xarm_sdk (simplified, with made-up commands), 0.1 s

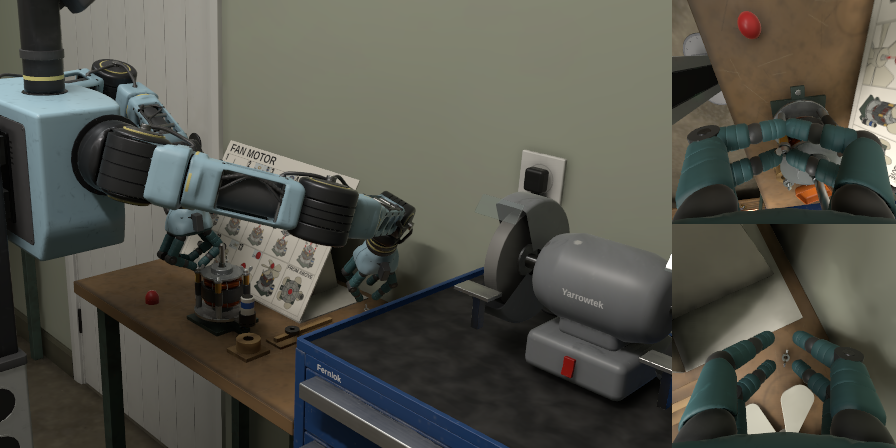R 603 -188 50, 21 45 -87, 91 -42 0, 18, tips 19 -17 131, 19 17 131, -19 17 131, -19 -17 131. L 324 5 96, 5 -7 -100, 99 -11 6, 0, tips 19 7 105, 19 -5 104, -19 -9 108, -19 10 109. Base. Camera -509 -1252 705, 66 68 -32, 73 -68 3
right.set_servo_cartesian([603.5, -188.1, 49.7, -180.0, -29.9, 65.3])
right.set_gripper_position(134)
right.move_thumb(18.6, -17.1, 130.8)
right.move_index(18.6, 16.7, 130.8)
right.move_middle(-18.6, 16.9, 131.1)
right.move_ring(-18.6, -17.1, 131.1)
left.set_servo_cartesian([324.4, 4.8, 96.3, 176.6, 3.6, 83.5])
left.set_gripper_position(0)
left.move_thumb(18.5, 6.9, 105.0)
left.move_index(18.6, -4.6, 103.7)
left.move_middle(-18.6, -9.0, 108.5)
left.move_ring(-18.6, 10.0, 108.8)
base.move(0.0, 0.0, 0.0)

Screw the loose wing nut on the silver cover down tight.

right.set_servo_cartesian([603.8, -188.4, 49.8, -180.0, -29.9, 65.3])
right.set_gripper_position(135)
right.move_index(18.6, 16.3, 130.9)
right.move_middle(-18.6, 17.3, 130.8)
right.move_ring(-18.6, -16.8, 131.6)
left.set_servo_cartesian([326.6, 3.1, 95.8, 175.1, 4.8, 76.6])
left.set_gripper_position(46)
left.move_thumb(18.5, 12.0, 108.0)
left.move_index(18.6, -11.7, 107.8)
left.move_middle(-18.6, -7.1, 107.5)
left.move_ring(-18.6, 6.9, 107.5)
